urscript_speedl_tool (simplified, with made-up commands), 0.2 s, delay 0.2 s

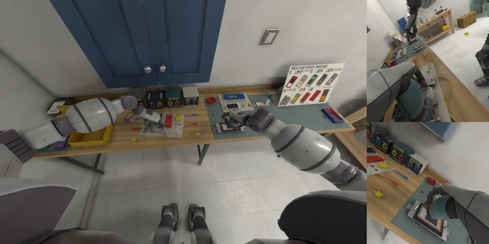R 296 662 412, 0 100 -1, -15 1 99, 0, tips 44 96 117, 40 136 149, 7 50 80. L -187 717 433, 1 100 -9, -100 0 -8, 19, tips 24 -31 133, 25 -85 135, 8 -55 85. Base. Head 2 56. Camera 759, 0 83 56, 100 0 0

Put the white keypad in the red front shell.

right: speedl(in_tool([0.000, 0.000, 0.000, 0.00, 0.00, 0.00]), a=5)
right: rq_move(254)
right: set_thumb([0.000, 0.000, 0.000])
right: set_index([0.000, 0.000, 0.000])
right: set_middle([0.000, 0.000, 0.000])
left: speedl(in_tool([0.033, -0.217, -0.058, 0.01, 0.02, -0.14]), a=5)
left: rq_move(221)
left: set_thumb([0.000, 0.000, 0.000])
left: set_index([0.000, 0.000, 0.000])
left: set_middle([0.000, 0.000, 0.000])
set_base([0.000, 0.000, 0.00])
set_head([0.00, 0.00])
